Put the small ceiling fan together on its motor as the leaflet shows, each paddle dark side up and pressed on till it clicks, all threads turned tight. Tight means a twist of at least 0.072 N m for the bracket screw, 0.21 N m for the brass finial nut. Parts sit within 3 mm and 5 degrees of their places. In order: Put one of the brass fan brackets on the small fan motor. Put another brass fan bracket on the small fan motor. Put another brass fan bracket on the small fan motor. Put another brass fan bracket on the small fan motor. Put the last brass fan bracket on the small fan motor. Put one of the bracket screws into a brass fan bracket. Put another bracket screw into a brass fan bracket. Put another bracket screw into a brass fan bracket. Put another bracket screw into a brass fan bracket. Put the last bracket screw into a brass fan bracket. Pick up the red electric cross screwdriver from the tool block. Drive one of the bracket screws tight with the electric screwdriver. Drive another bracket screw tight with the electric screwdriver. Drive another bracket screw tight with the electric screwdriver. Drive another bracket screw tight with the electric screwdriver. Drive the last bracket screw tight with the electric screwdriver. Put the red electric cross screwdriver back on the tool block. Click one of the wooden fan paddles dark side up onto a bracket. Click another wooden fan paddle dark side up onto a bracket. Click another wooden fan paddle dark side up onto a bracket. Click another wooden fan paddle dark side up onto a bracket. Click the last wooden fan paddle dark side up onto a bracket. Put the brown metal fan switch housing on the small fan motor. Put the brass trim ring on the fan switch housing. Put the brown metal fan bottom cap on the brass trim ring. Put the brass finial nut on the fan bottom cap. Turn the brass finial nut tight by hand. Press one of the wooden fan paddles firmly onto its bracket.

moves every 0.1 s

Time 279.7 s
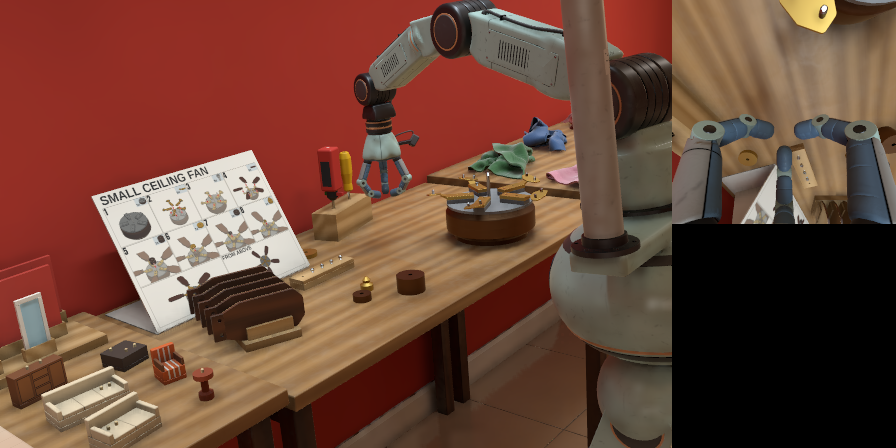C516 R513619704501600500496500400026t500479633i518510632m482511633e557524636

R452511466500490500500
R453513464500490500500
R455515463500490501500
R457517462500490501500
R459518461500490500500
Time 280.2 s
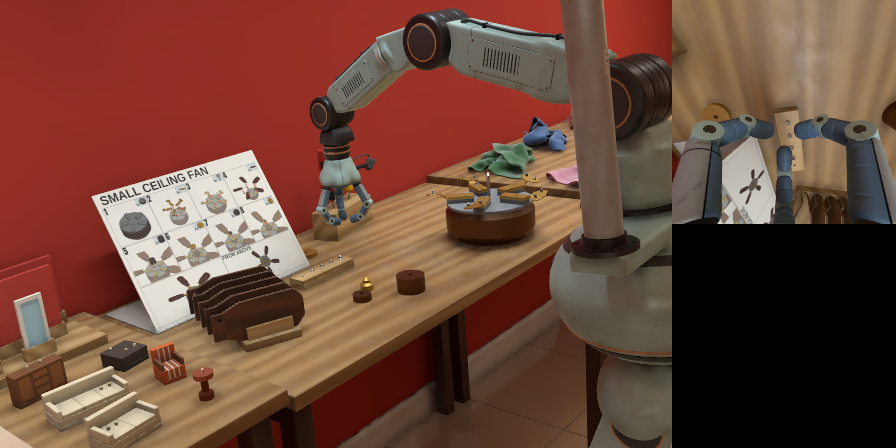C516 R488627684501600500516500401026t500479633i518510632m482511633e543527627

R460519460500490500500
R464520462500491501500
R469520465500492501500
R477517472500494501500
R484513480500496501500
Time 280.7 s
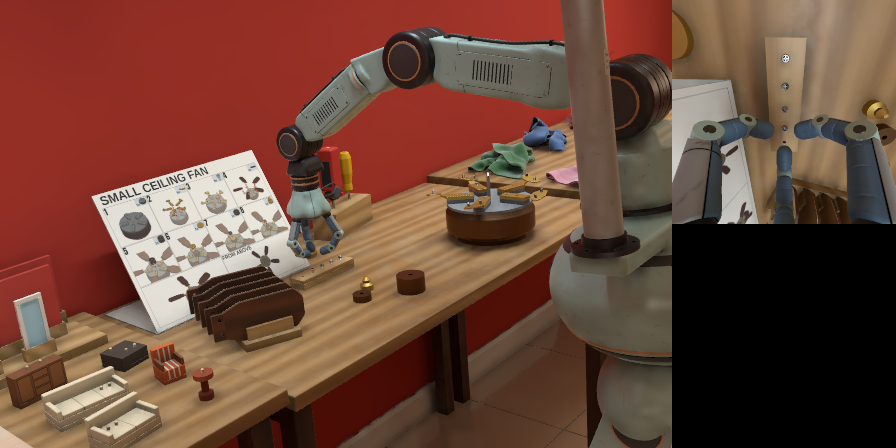C516 R472637665500600501530501405026t500479633i518510632m482511633e532533617

R492506491
hold
hold
hold
hold
R500503500
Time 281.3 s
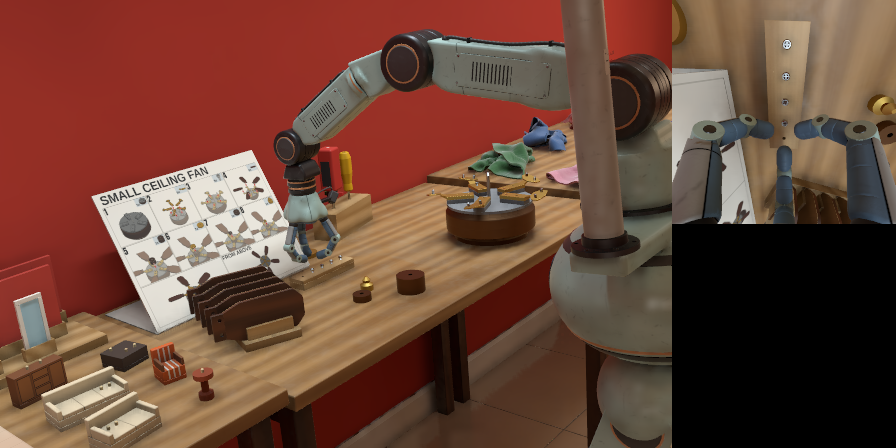C516 R470638664500600500531501405026t500479633i518510632m482511633e531534616

R501506500
R501509500
R500510500
R500510500499499499500
R500508500
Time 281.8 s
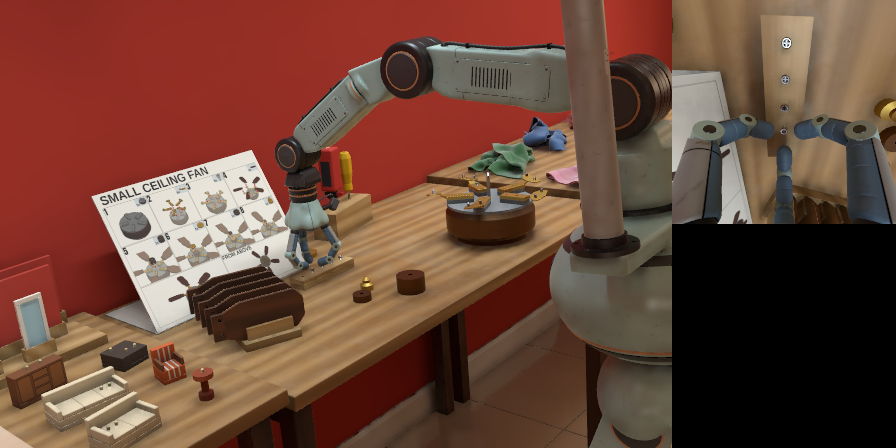C516 R471642664500600500531500405026t500479633i518510632m482511633e531538617

R500506500500500500500
R500503500
hold
R500501500
hold
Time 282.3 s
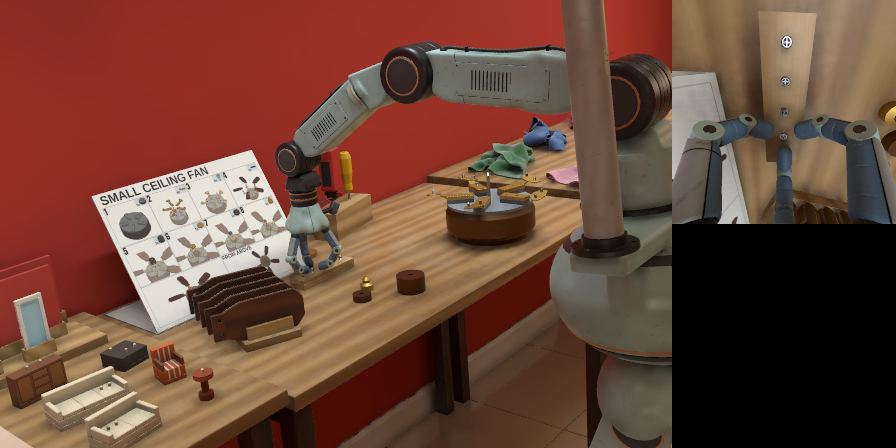C516 R471644664500600500531500405026t500479633i518510632m482511633e531539617

hold
Rt500506500i496498500m505497500
hold
Ri496498500
Rt500504500i496497500m505497500
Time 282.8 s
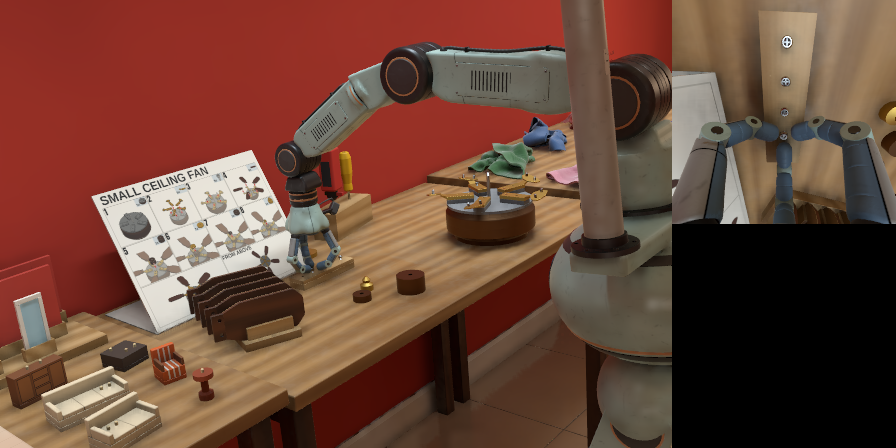C516 R471644664500600500531500405016t500485633i514508633m487508633e531539617

Rt500504500i496497500m505497500
Rt500504500i496497500m505497500
Rt500505500i496498500m505497500
Rt500505500i495498500m505497500
Rt500503500i495498500m503498500
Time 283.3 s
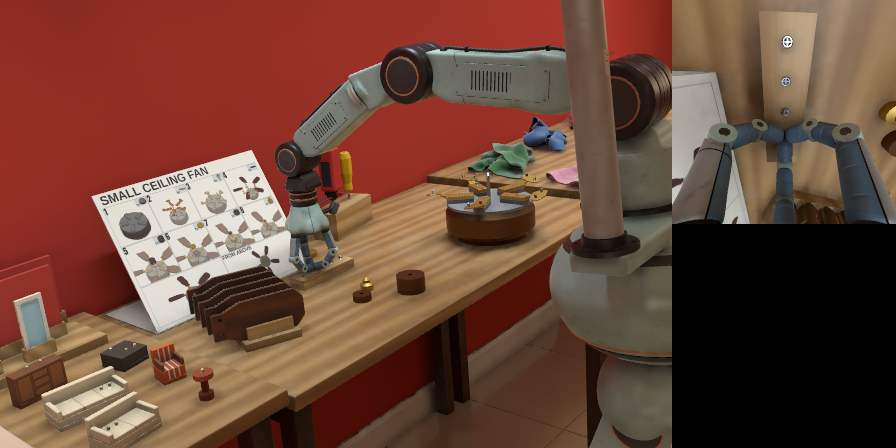C516 R471644664500600500531500405003t500491633i509505633m492505634e531539617

Rt500501499i499500499m502498498
Rt500503497i496498496m505496495
Rt500504496i495497495m506496494
Rt500504497
Rt500505497i494496495m507495494
